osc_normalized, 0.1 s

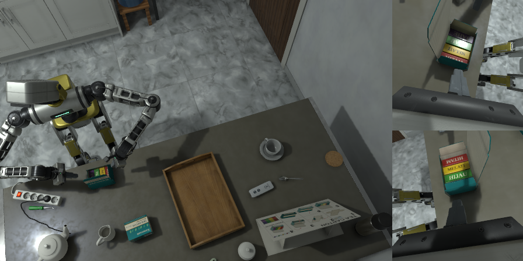R 372 -74 110, 7 57 -82, 99 -12 0, 0. L 398 143 124, -6 -54 -84, -100 3 6, 0. Base. Camera 1165 413 1784, -42 13 -90, 37 93 -4

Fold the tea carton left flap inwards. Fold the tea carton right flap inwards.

[0.005, 0.072, -0.031, 0.000, 0.000, 0.000, 0.99, -0.004, -0.031, -0.075, -0.031, -0.014, -0.036, 0.99, 0.000, 0.000, 0.000]
